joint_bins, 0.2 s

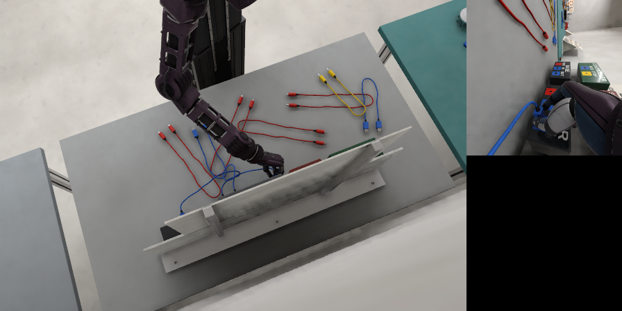R joints -1 26 -21 76 70 -15 -105, 465 -201 896, 65 -24 -72, 40 91 5, 4, tips 14 26 104, 14 49 106, 6 38 52, -9 36 47, -18 35 43. Torso joints 923. Base. Camera 599 -489 2058, -24 19 -95, 66 75 -2

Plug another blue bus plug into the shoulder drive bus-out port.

132 135 118 126 151 129 113 0 129 133 124 130 122 123 128 128 128 128 128 128 128 128 128 128 128 128 128
